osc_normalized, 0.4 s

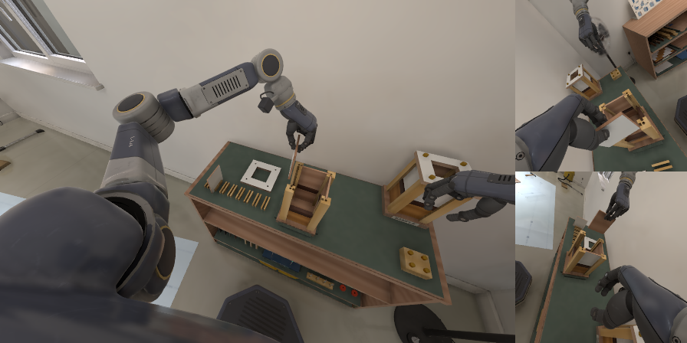R 458 -284 385, 0 -1 -100, 44 90 -1, 28, tips 14 25 125, 24 68 125, 6 69 125, -10 40 66, -21 39 59. L 524 87 394, 0 0 -100, -14 99 0, 2, tips 15 -38 124, 23 -54 126, 7 -54 125, -10 -43 56, -22 -42 51. Base. Camera 105 31 752, 59 27 -76, 41 -91 0

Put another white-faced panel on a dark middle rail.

[-0.001, -0.005, -0.001, 0.000, 0.000, 0.000, 0.42, 0.000, 0.000, 0.000, 0.000, 0.000, 0.000, 0.000, 0.000, 0.000, 0.000, 0.000, 0.000, 0.000, 0.000, 0.000, -0.028, -0.094, -0.094, 0.010, 0.003, -0.165, 1.00, 0.000, 0.000, 0.000, 0.000, 0.000, 0.000, 0.000, 0.000, 0.000, 0.000, 0.000, 0.000, 0.000, 0.000, 0.000, 0.000, 0.000, 0.000]
